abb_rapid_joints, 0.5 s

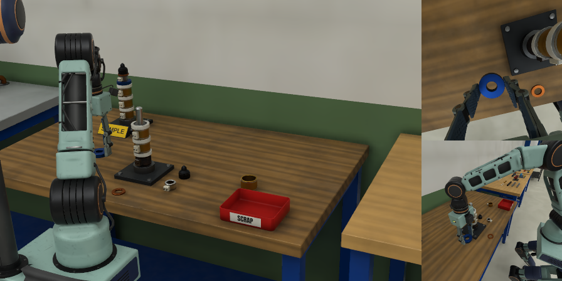R joints -29 31 5 83 -3 66 35, 495 291 93, 0 0 -100, -3 -100 0, 55. Torso joints 218. Base. Camera -904 -821 818, 82 42 -38, 44 -90 -4
MoveAbsJ [-28.9,31.2,4.5,82.7,-2.6,66.4,35.3], vmax, fine, tool0;
g_MoveTo 54.9;
Set_torso [217.9];
Set_base [0.0,0.0,0.0];

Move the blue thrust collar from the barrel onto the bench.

MoveAbsJ [-29.5,35.3,4.3,87.5,-3.0,57.2,36.1], vmax, fine, tool0;
g_MoveTo 49.2;
Set_base [0.0,0.1,0.0];
